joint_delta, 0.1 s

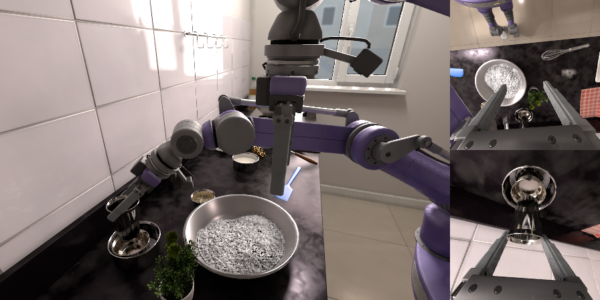R joints -24 55 75 -5 36 2, 768 167 158, 67 28 -69, -39 92 0, 69. L joints 4 2 61 1 82 -4, 401 201 332, 0 0 -100, 0 100 0, 80. Torso joints 282. Camera 380 518 499, 30 -87 -40, -95 -32 -1

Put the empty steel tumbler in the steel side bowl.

R501499511501500498490
